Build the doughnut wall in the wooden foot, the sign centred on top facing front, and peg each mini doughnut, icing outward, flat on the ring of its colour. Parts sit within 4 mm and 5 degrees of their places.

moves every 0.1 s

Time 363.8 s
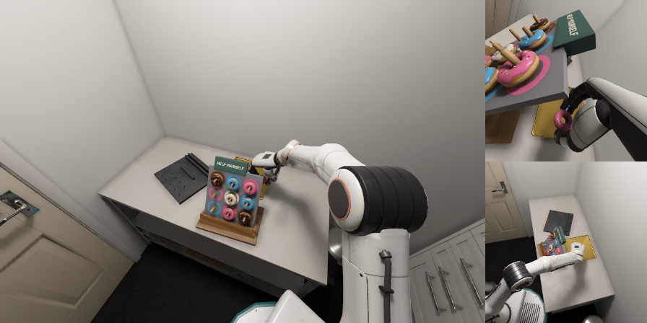C545 R528676395508599508425501566049t522530676i534600678m509601678r486557589l470556581e551559286 E542545

R516450478510514494500
R515449478511514494500
R513450477512513495500
R508450477513512495500
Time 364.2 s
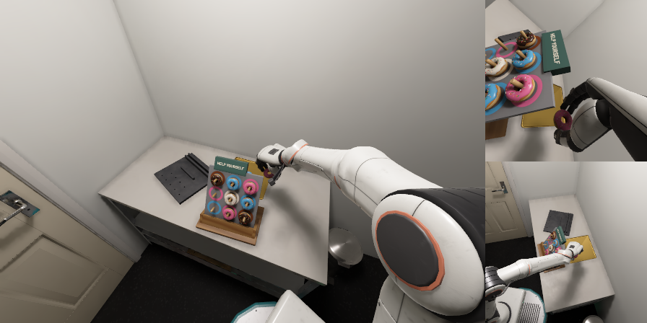C545 R534655387518596523440492580049t522530676i534600678m509601678r486557589l470556581e550542263 E542545

R503452478514512496500
R496450479516510497500
R490452478516508498500
R481456479516506499500
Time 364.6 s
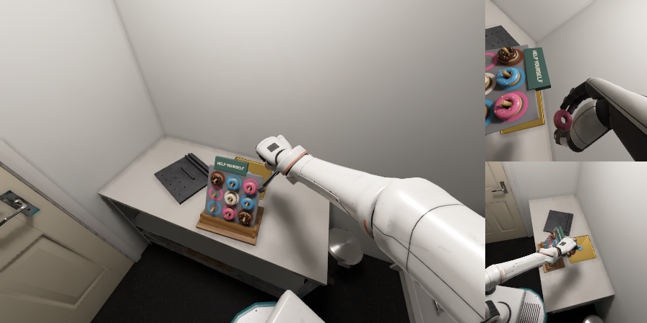C545 R531633379526587542451474583048t522530676i534600678m509601678r486557589l470556581e549534239 E542545

R473465480516504499500
R462478478515503499500
R455493476513502500500
R451507476510500499500
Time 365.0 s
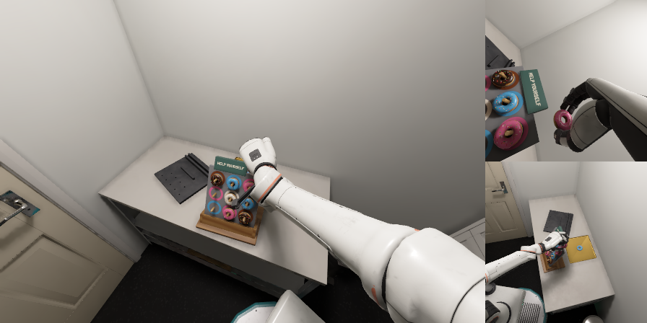C545 R515624371528576559455456578048t522530676i534600678m509601678r486557589l470556581e550532228 E542545

R452517477508498498500
R454525478506497497500t499502500r500501499
R456530478505496497500
R457533478504496496500
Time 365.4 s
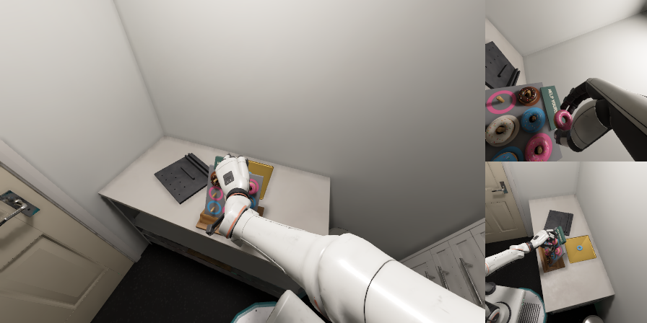C545 R495635362529569567450452571048t521531676i534600678m509601678r486558589l470556581e544533234 E542545

R458534479504495495500
R458535479505495495500
R459535479506494495500
R460534480507493495500
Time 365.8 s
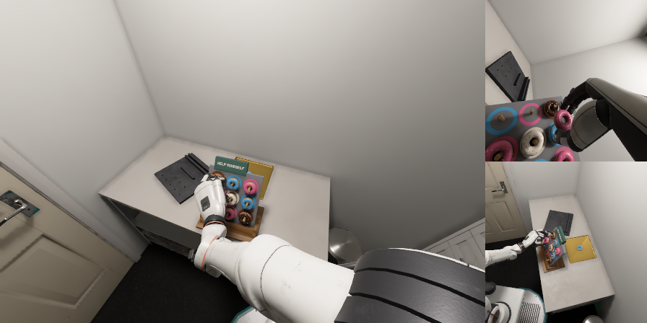C545 R478649353529560575441450563048t521531676i534600678m509601678r486558589l470556581e529538245 E542545

R463533482507493495500
R470532490506494496500
R480529500505496497500
R492522508
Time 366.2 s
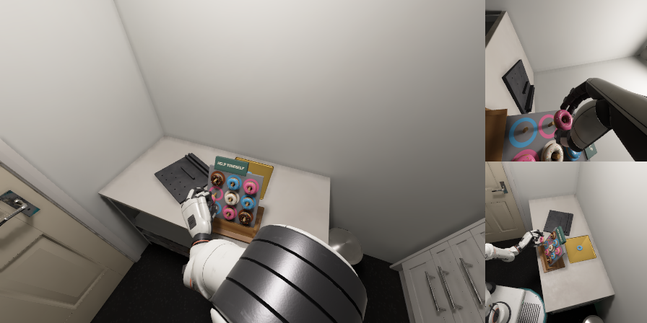C545 R466662351527551582433449554048t521531676i534600678m509601678r486558589l470556581e512548254 E542545

R500515512501498500500
R504508512
R505505508
R503501504
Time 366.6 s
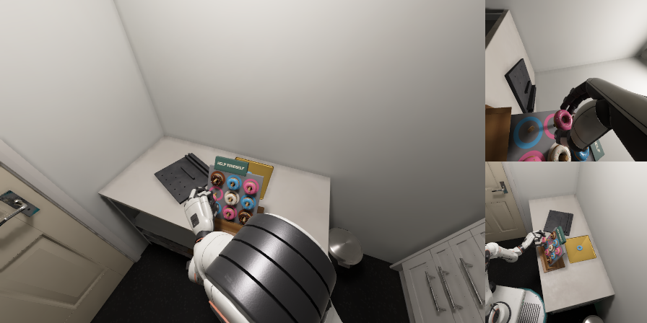C545 R467666355526551582433448553048t521531676i534600678m509601678r486558589l470556581e509552259 E542545

hold
hold
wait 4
R501500500
hold
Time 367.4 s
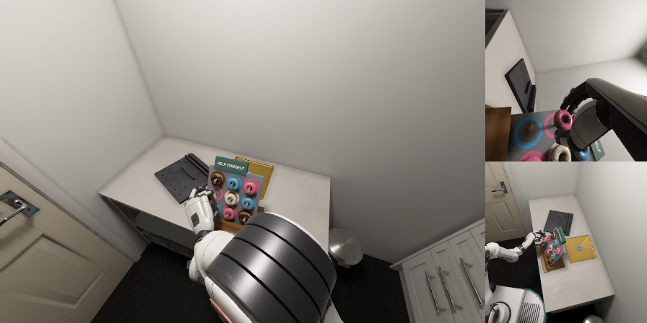C545 R467666356525551582433448553048t521531676i534600678m509601678r486558589l470556581e509552259 E542545

R502499500
Rt501502500l500500499
hold
hold
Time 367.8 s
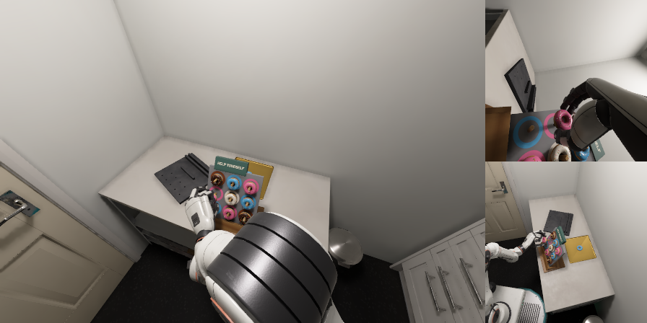C545 R467665356525551582433448553048t521531677i534600678m509601678r486558588l470556580e509552259 E542545

hold
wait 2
R502501502
R503503504
R504505506
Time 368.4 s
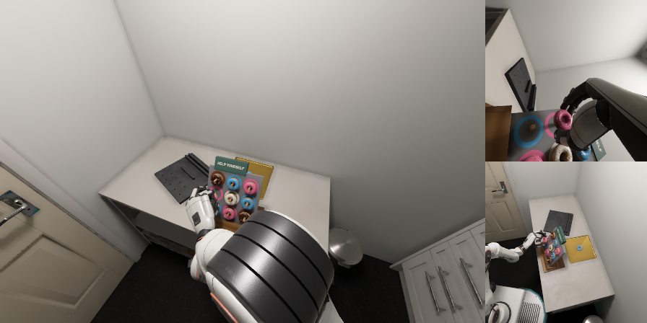C545 R467666357525551582433448553048t521531677i534600678m509601678r486558588l470556580e509552260 E542545

R504505508
R504506510
R505507511
R505507510
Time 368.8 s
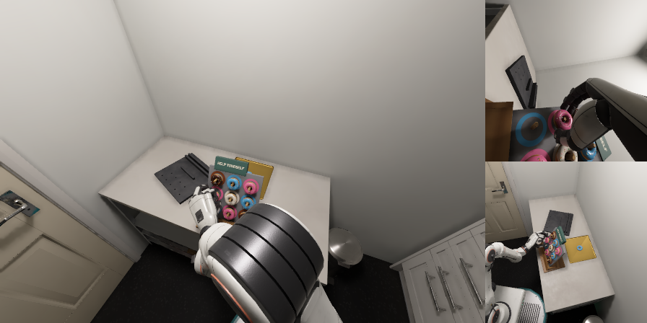C545 R469670361526551582433448553048t521531677i534600678m509601678r486558588l470556580e508555264 E542545

R504506509
R503504507
R502503504
R501502502
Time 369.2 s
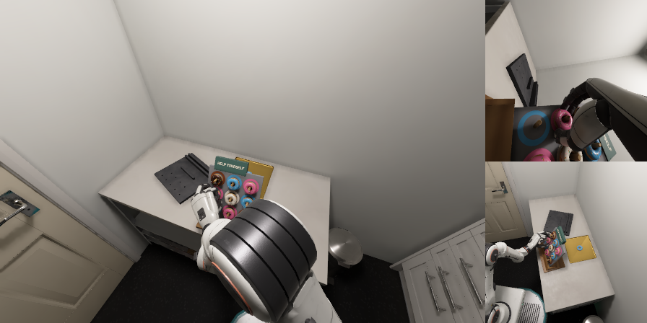C545 R470672364525551582433448553048t521531677i534600678m509600678r486558588l470556580e508557267 E542545

hold
hold
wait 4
Rt500501500
R501500500t501500500i500500501m500499500
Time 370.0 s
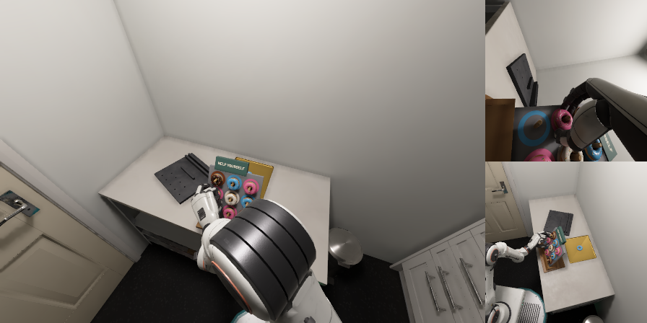C545 R470672364525551582433448553048t521531677i534600678m509600678r486558588l470556580e508557267 E542545

Rt500499500i500501500m500501500
Rt500498500i500502500m500502500
Rt500497500i500503500m500503500
Rt500496500i500503500m500503500
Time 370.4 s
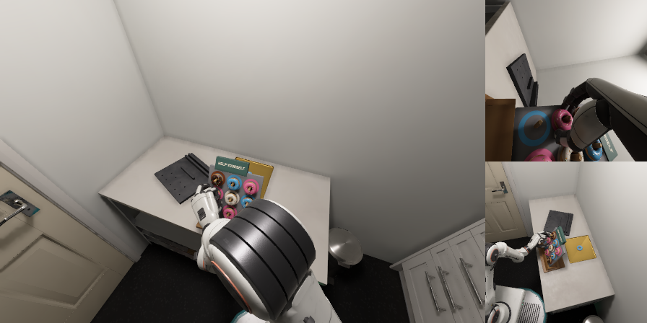C545 R470672364525551582433448553051t521530676i534602678m509603678r486558588l470556580e508557267 E542545

Rt500493500i500506500m500506500r500499502l500500502
Rt500493500i500507500r500500503
Rt500494500i500504500l500500502
Rr500500503l500500502
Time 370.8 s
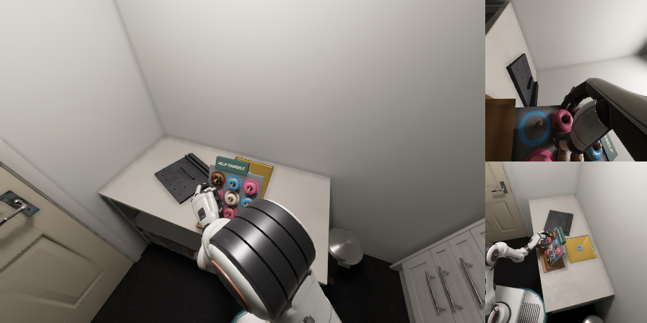C545 R470672364525551582433448553065t521522676i534609678m509608678r486558591l469556582e508557267 E542545

Rt501500500l501500502
Rt500502500
Rl501500501
Rt500502500
R499495493
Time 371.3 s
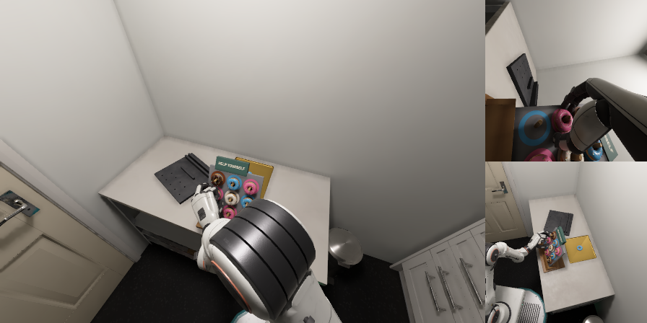C545 R470672364525551582433448553064t521523676i534609678m509608678r486558593l470556584e508557267 E542545

R496489483t500502500
R497478475499500501500t500501500r499499501
R503467474497502503500
R514460483496503505500
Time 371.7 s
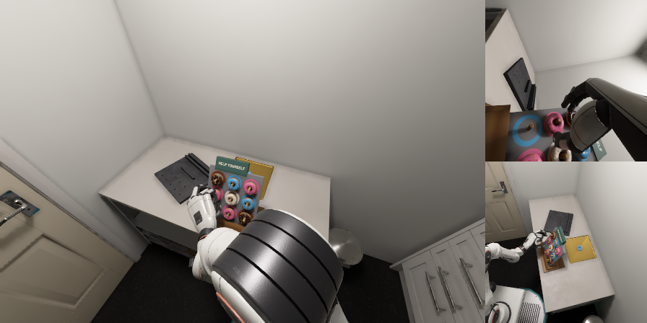C545 R469663356525553581434448554063t521524676i534609678m509608678r486557594l470556584e512549258 E542545

R527457497494504507500
R536456508493505509500
R538456511494505509500
R537459512495505508500
